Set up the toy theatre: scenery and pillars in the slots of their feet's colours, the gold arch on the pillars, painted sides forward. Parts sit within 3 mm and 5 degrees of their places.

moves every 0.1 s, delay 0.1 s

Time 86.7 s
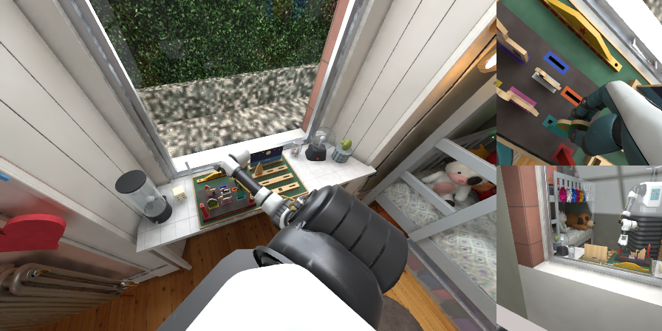C550 R491682366520587455470549582001t515538624i525553625m507555625r490542556l478541551e533628299 E453549

hold
R500500498t503518493i497490496r499501500
hold
R500501497
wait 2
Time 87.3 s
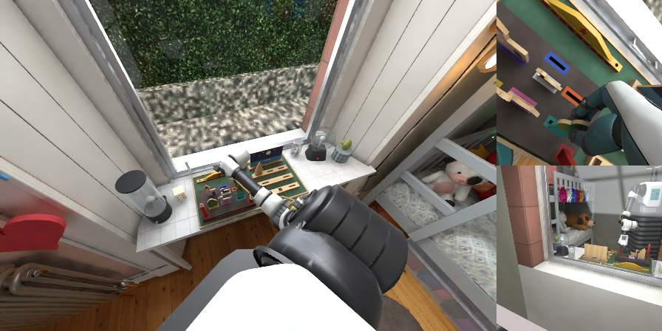C550 R491682366520587455470549582001t515538624i524553625m507555625r490543556l478541551e532628298 E453549

hold
R500500499500501500500
R499502499500502499500
R499504500501503499500
R499506500501503499500
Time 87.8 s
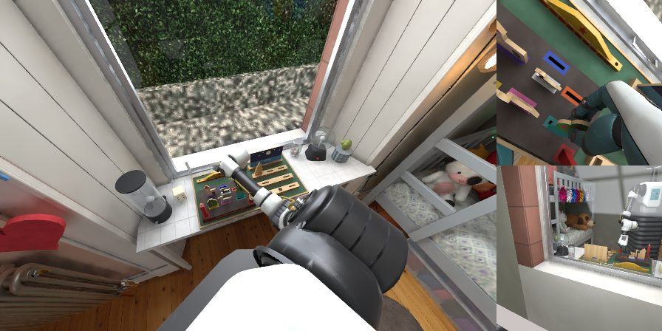C550 R490683366519587454472550582001t515538624i524553625m507555625r490543556l478541551e532628298 E453549

R500506501502503499500
R499505501501503499500
R499504501
R499504501
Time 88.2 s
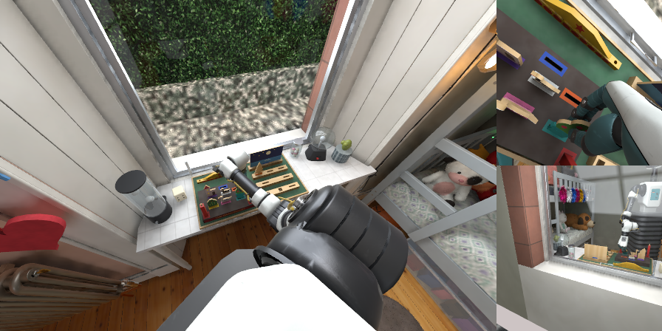C550 R490685367518587455476549584001t515538624i524553625m507555625r490543556l478541551e530628298 E453549

R499504502501500500500
R500502502502500500500
R502500498505500502500
R504498494509500503500
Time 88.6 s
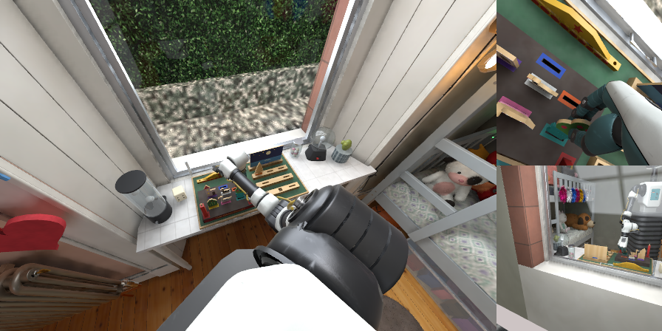C550 R490686369518588456476547585001t515538624i524553625m507555625r490543556l478541551e529628299 E453549

R505498492511501504500
R505498492512501504500t504518493
R504498492512501504500
R503499491512500504500
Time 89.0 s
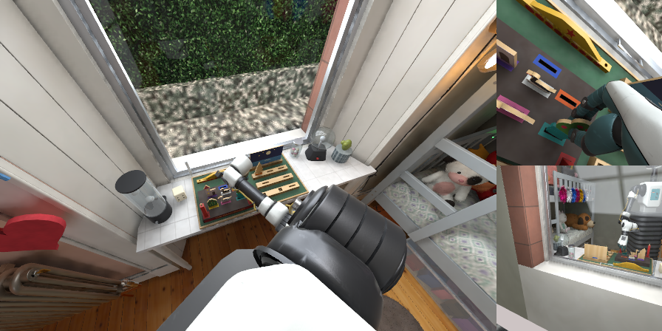C550 R491685367513594470475533591001t516538624i524553626m507555625r490543556l478541551e536631292 E453549

R503500491512500503500
R503501491512500503500
R502501491511500502500
R500502491510499499500
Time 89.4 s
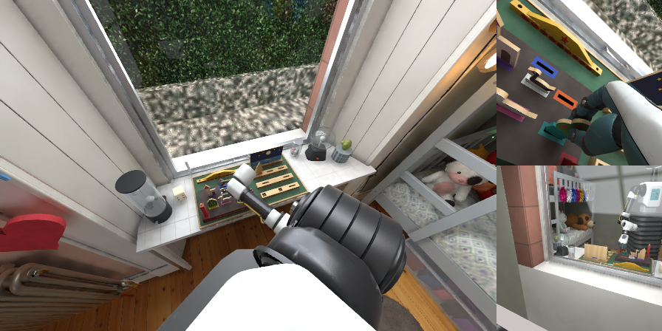C550 R493685365509599486474516595001t516538624i524553626m507555625r490543556l478541551e543632283 E453549

R498503492509499496500
R496504492508499495500
R496504492508500495500
R497505492508500496500
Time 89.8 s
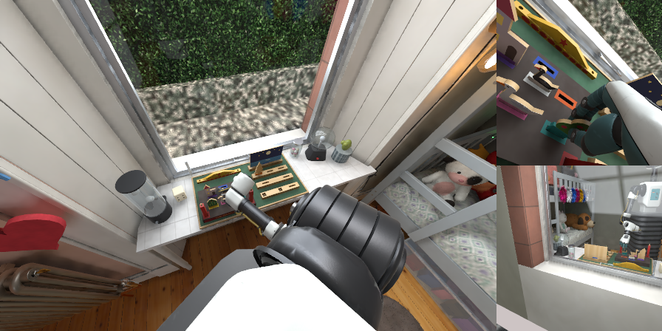C550 R492686363514599498474506596001t516538624i524553626m507555625r490543556l478541551e541634276 E453549

R498505494506500497500
R498506495505500498500
R498505495505500498500
R498504495
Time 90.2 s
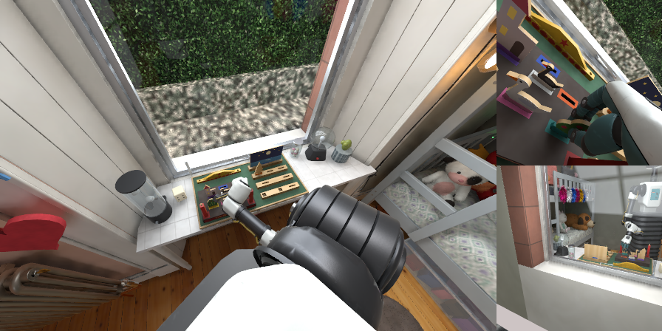C550 R491688361518598506474499597001t516538624i524553626m507555625r490543556l478541551e538636270 E453549

R499502497
hold
hold
hold
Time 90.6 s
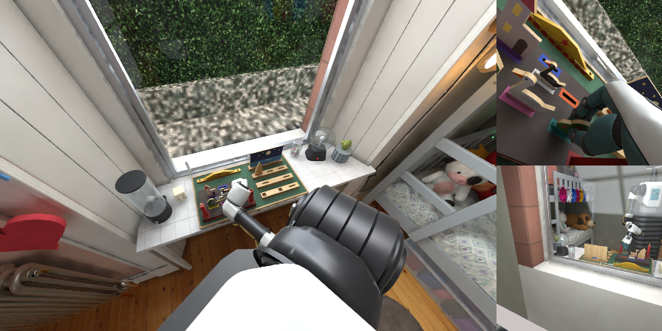C550 R491688361519598508474497596001t516538624i524553626m507555625r490543556l478541551e537636268 E453549

hold
hold
R499501499
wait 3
Rt502510497i498494498m499495498
Rt500501500i500499500m500499500
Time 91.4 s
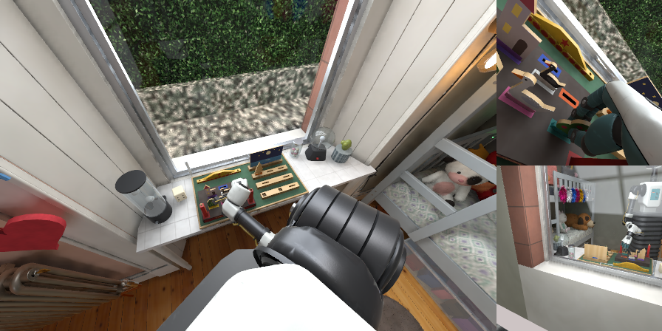C550 R491688361519598508474497596001t515538624i524553626m507555625r490543556l478541551e537636268 E453549

Rt500498500i500502500m500502500
Rt500496500i500504500m500504500
Rt500492500i500512500m500509500r500499502l500499501
Rt500492500i500511500m500508500l500499503
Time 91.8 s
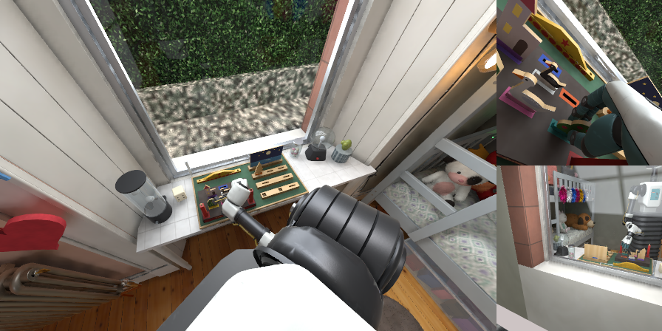C550 R491689361518598508474497597008t515535624i524556626m507558625r490543556l478541551e537636268 E453549

Rt500496500i500507500r500498506l501498506
Ri499501500r500499504
R500496498500498500500
R500488498500496500500m499500500r500500502l500500503
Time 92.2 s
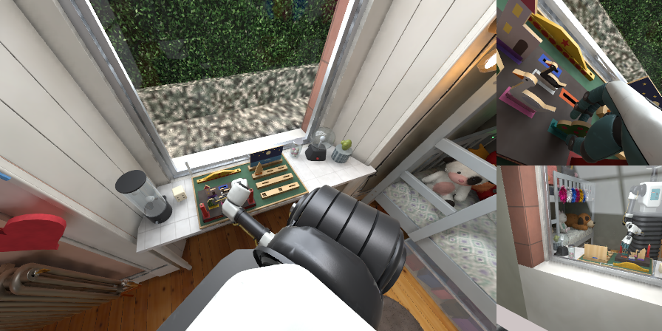C550 R491688361518598508474497596021t515529624i524565626m507565625r490541562l479539556e537636268 E453549

R501481499500492501500l500500502
R501478499500487501500r500500502
R502478500500482501500r500500502l501500501
R502479500499480501500r500500502
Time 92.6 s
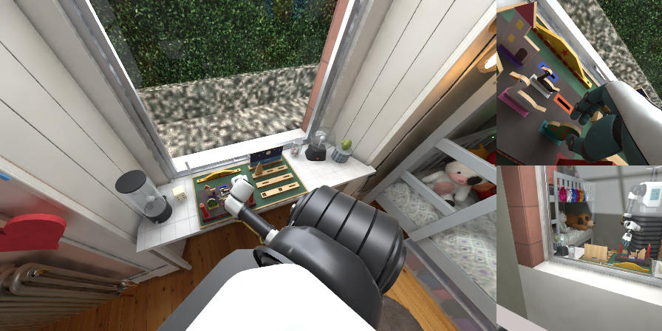C550 R491681361516598510461497592021t515529624i523565626m506565625r490541564l478539559e542635269 E453549

R503479501499480501500
R504480503499480501500
R507482505499480501500r500499501
R510485508499480501500
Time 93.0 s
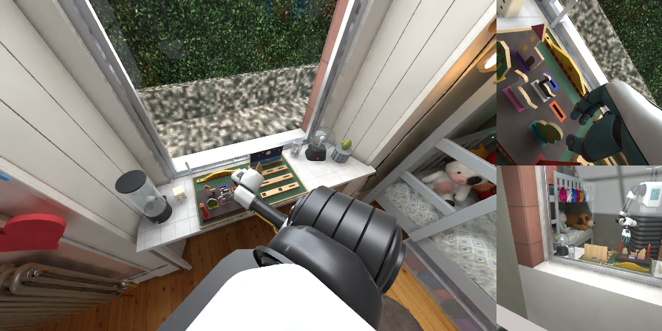C550 R492673363512598513437497577021t515529624i523565626m506565625r490541565l479539559e554631276 E453549

R512491510498480501500
R514497512498480501500
R515504512498480501500
R516508511499480501500
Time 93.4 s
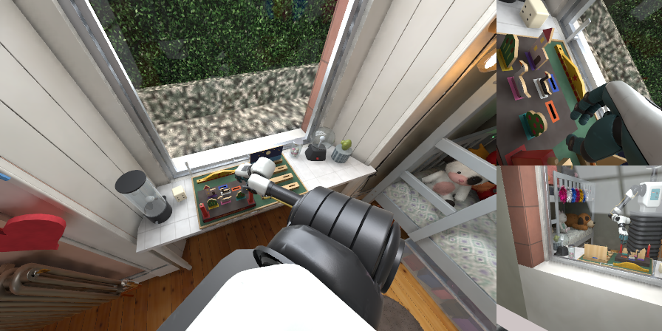C550 R498670368507599513416498554021t515529624i523565626m506565625r490540566l479539559e573615293 E453549

R516509509499480501500
R518509507499480500500
R519508505498480500500
R520506502498480500500
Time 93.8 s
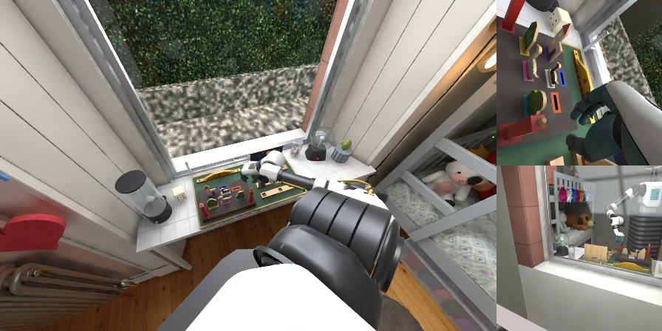C550 R505674372502599513404499529021t515529624i523565626m506565625r490540566l479539559e580603303 E453549

R521504499498480500500
R522503496498480500500
R522501495498480500500
R522499494499480500500
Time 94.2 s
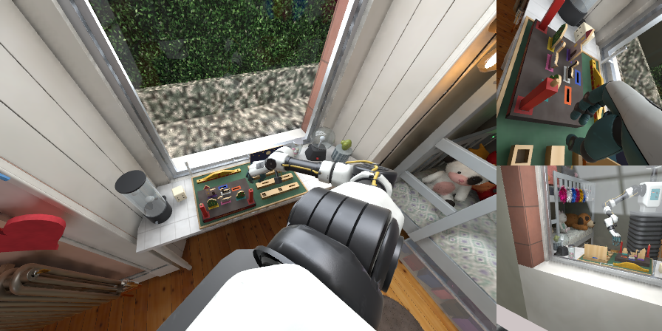C550 R512675372499599511400499505021t515529624i523565626m506565625r490540566l479539559e582594309 E453549

R521498493499480500500
R522498493498480499500
R521498493498480499500
R522498493498480499500
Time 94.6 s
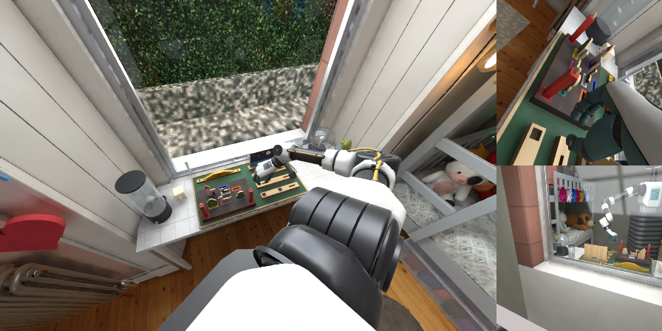C550 R521675371497600509403499477021t515529624i523565626m506565625r490540566l479539559e582587314 E453549

R522498492499479499500
R522497492499480499500
R522497492499480499500
R523496492499481499500
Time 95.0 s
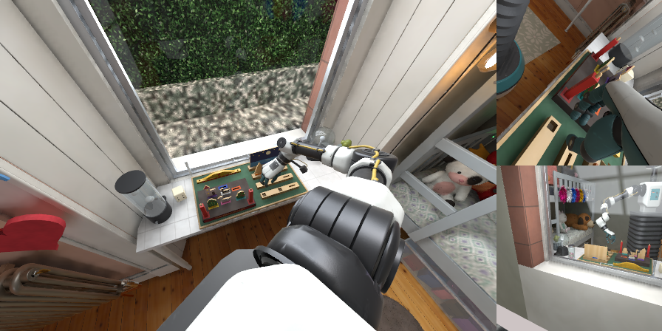C550 R530674368496600506415499448021t515529624i523565626m506565625r490540566l479539559e580587315 E453549

R522496491499484499500
R521495490500489498500
R517496491500494499500
R510497494500497499500
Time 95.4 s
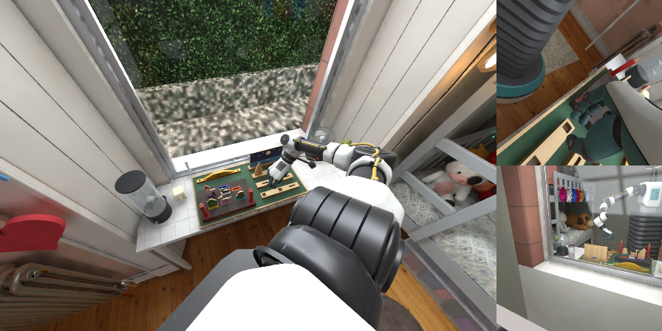C550 R537673365496600504424499435021t515529624i523565626m506565625r490540566l479539559e580585316 E453549

R504498496
hold
hold
B500500501
B499498507
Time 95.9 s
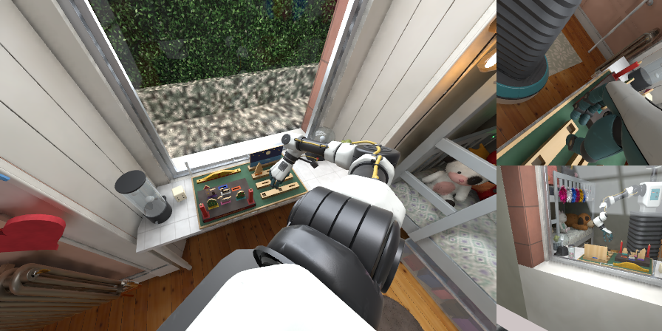C550 R538673365496600503425499433021t515529624i523565626m506565625r490540566l479539559e581584316 E453549

B497493519
B494488535
B492483549
B491478561
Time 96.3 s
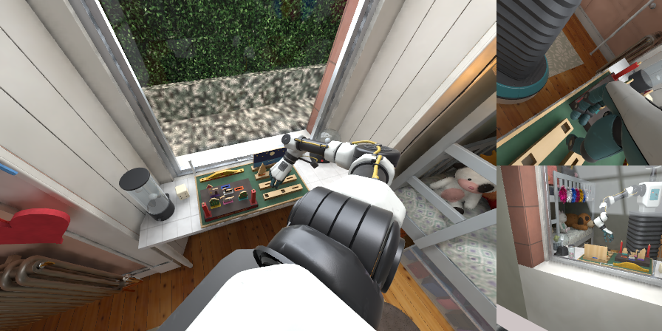C550 R538673364496600503425499433021t515529624i523565626m506565625r490540566l479539559e581583317 E453549

B491475569
R501495495 B491473574
R501495497 B490474574
B490474572
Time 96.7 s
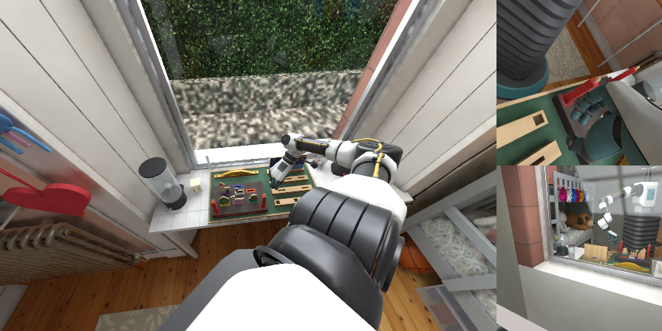C550 R537673362496600503425499433021t515529624i523565626m506565625r490540566l479539559e580581314 E453549

R503495497 B491477566
B492480556
B493484545
B495490530
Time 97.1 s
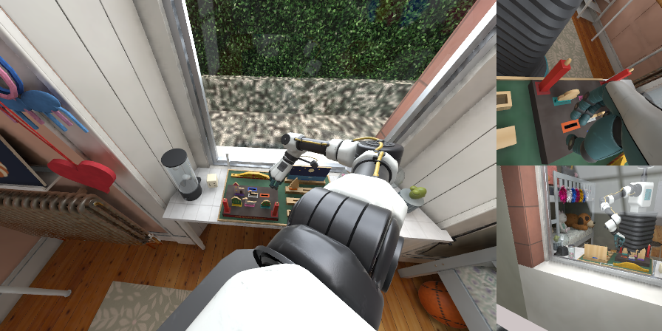C550 R537673362496600502426499433021t515529624i523565626m506565625r490540566l479539559e581580314 E453549

B497495515
hold
R503495497
hold
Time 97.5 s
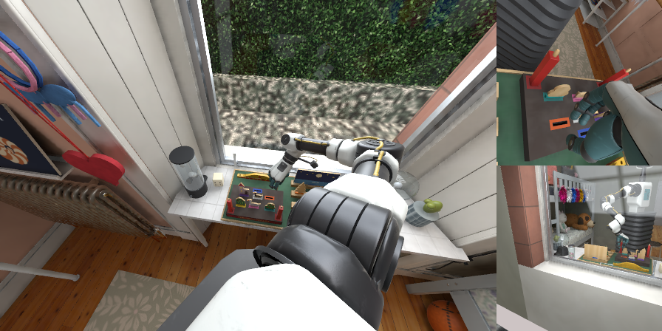C550 R537673362496600502426499433021t515529624i523565626m506565625r490540566l479539559e581580314 E453549

R504496499502500500500
hold
hold
hold
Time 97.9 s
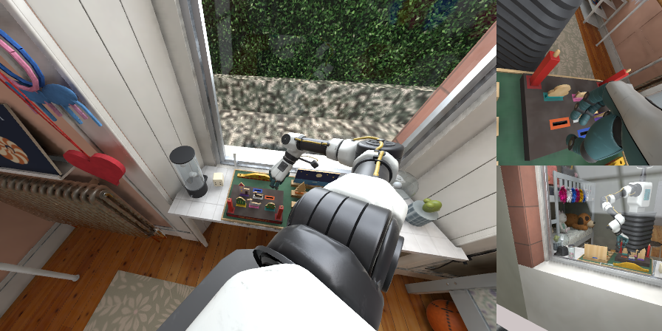C550 R538673362496600503426499433021t515529624i523565626m506565625r490540566l479539559e581580314 E453549

hold
R509494499501498500500
R516492502501495500500
R522490504501490499500
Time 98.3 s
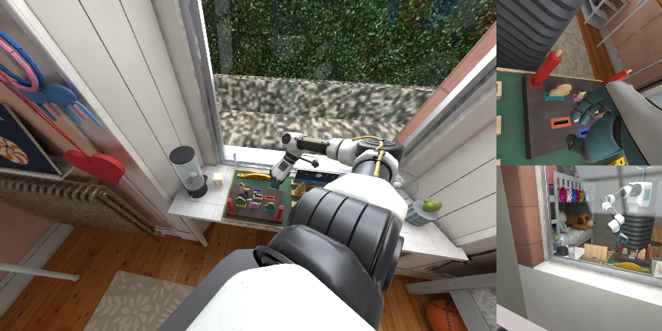C550 R539672363496600503427499432021t515529624i523565626m506565625r490540566l479539559e581580315 E453549

R525489504501487498500
R527488502501484498500
R528487499501483499500
R530487498501482499500
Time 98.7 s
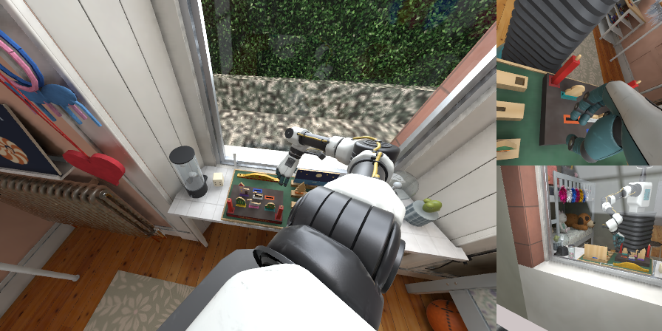C550 R548669365497600501441499419021t515529624i523565626m506565625r490540566l479539559e579581315 E453549

R530487497501482498500
R531488496501482498500
R530489495501483498500
R529493494502484498500
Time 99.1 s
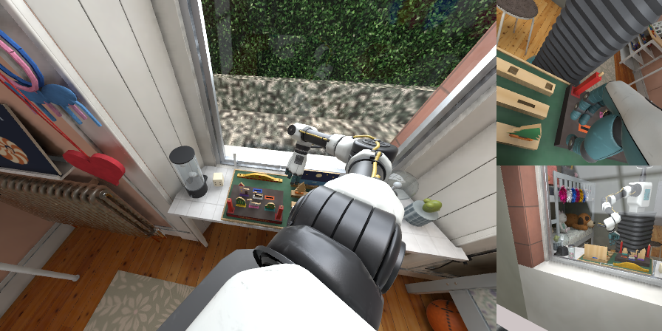C550 R559666366498600500463499407021t515529624i523565626m506565625r490540566l479539559e579581316 E453549

R527496492502485498500
R524498492502489498500
R520498492502493499500
R512497492
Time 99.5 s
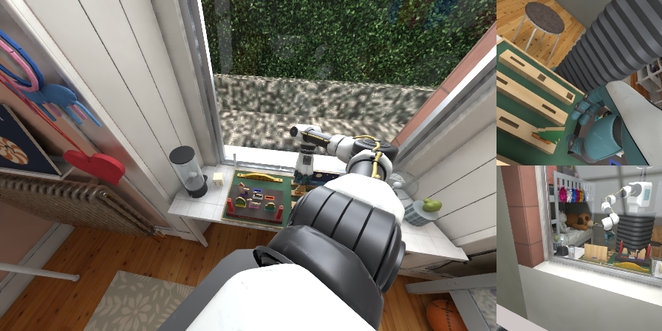C550 R568667365500600499481499402021t515529624i523565626m506565625r490540566l479539559e579581316 E453549

hold
R503494494502500499500
hold
hold
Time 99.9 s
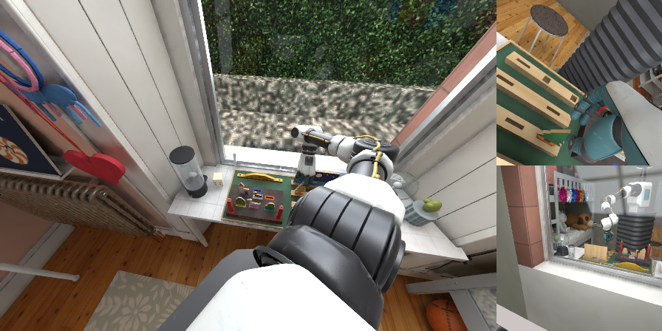C550 R570667365500600499483499401021t515529624i523565626m506565625r490540566l479539559e579581316 E453549

R503495494
R503500494t500505500i500494500m500496500
R502507495503500500500
R501516494i500493499m500496500
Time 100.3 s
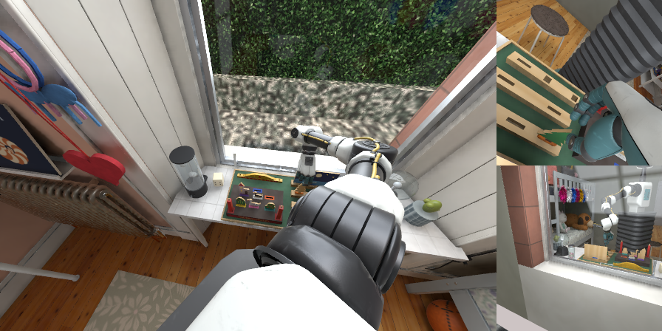C550 R570669365500600500483500401014t515532624i523560626m506562625r490540566l479539559e578584315 E453549

R501523494503500500500t500504500i500493499m500496500
R500524493t500504500m500496500
R500519493t500504500i500496500m500496500
R500510492t500499500i500501500m500495500
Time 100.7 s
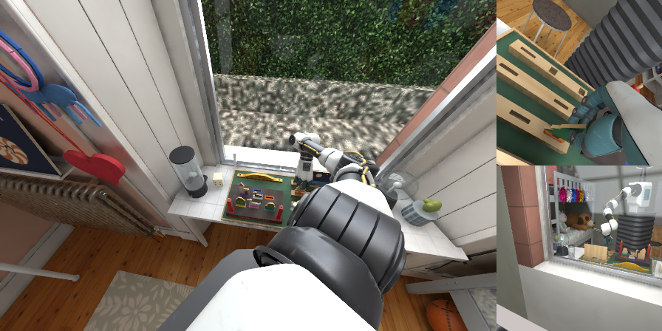C550 R570678365500600500483500401006t515536625i524555625m506558625r490540566l479539559e573594314 E453549

R500502492502500499500t500499500m500495500
R501496493m500495500
Rt500506499i500498500m500500499
Rt501513496i499494499m500498498r500501498l500500498
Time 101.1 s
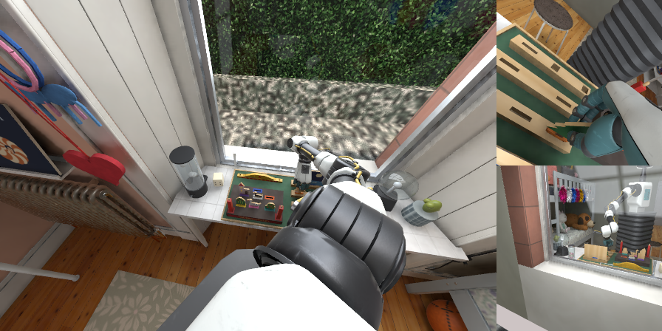C550 R570681365500600500483500401005t515534625i524556625m506553626r490540566l479539559e569598314 E453549

Rt502519493i498491497m500495496r500500497
Rt502518493i498491496m499492496r500500497l501500497
R502493492i498490496m499491496r500500497
Rr500500497l501501497
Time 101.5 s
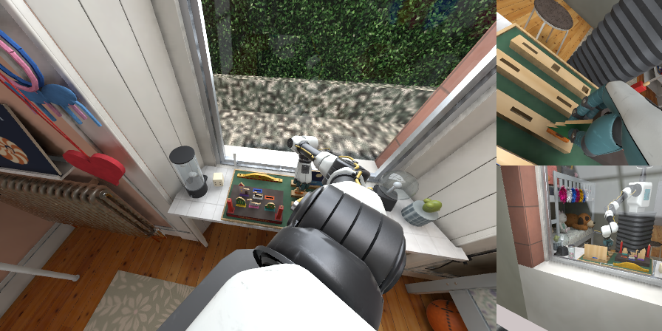C550 R570681365500600500483500401001t515538624i524554625m506554625r490540563l479539557e569598314 E453549

Rr500500497
Rr500500497l500500498
Rr500501497l500500498
hold
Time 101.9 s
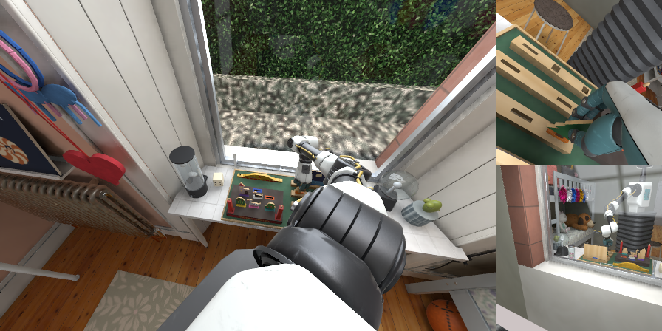C550 R570681365500600500483500401001t515538624i524554625m506554625r490540560l479540554e569598314 E453549

R501492493
R502485494r500501498l500501499
R502476495
R501468496503505499500
